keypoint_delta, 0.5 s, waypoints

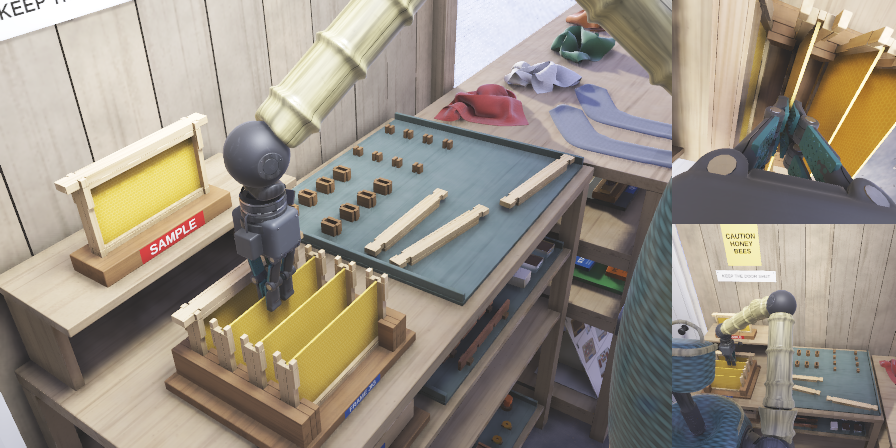R -123 624 777, 0 100 1, 80 0 -59, 2. Base. Camera 1614, -3 55 84, 100 5 0

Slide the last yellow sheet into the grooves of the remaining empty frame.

R500502501478499515523499482 B499500500
